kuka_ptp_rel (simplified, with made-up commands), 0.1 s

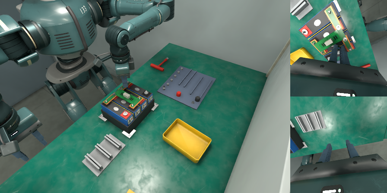R joints 101 75 -89 110 -84 100 -150, 400 -372 992, 0 0 -100, 8 -100 0, 46. L joints 94 18 -89 106 -84 92 138, 379 8 956, -1 0 -100, -77 64 1, 9. Torso joints 355. Base. Camera 791 -312 1425, -47 49 -73, 76 65 -4

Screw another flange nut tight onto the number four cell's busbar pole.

L: PTP_REL {A1 0.31, A2 -4.31, A3 0.13, A4 -2.83, A5 0.27, A6 0.06, A7 2.46}
L: GRIP(0.0)
